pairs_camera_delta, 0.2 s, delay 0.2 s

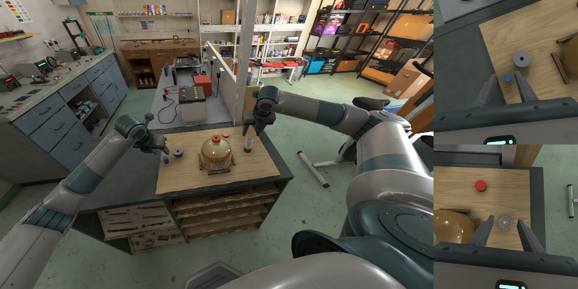R 177 -59 748, -1 40 92, 100 -3 3, 61. L -271 36 711, 2 34 94, 100 3 -4, 48. Camera 1496, 0 -72 -69

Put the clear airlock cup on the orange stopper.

R: position x=+0 y=+17 z=+16 | L: position x=+0 y=+0 z=+0
